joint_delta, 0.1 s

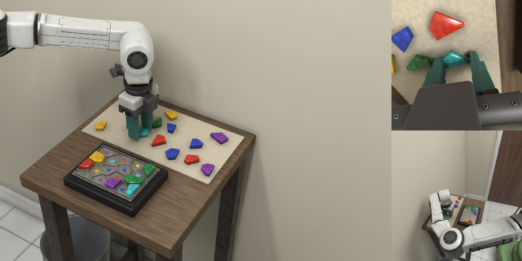R joints -15 84 97 91 -84 -82 42, 741 -269 23, 0 -1 -100, -87 49 0, 40. Torso joints 392. Base. Camera -245 -476 836, 78 5 -63, 10 -99 4

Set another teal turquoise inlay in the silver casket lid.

R501505502501495502499495 B500500500
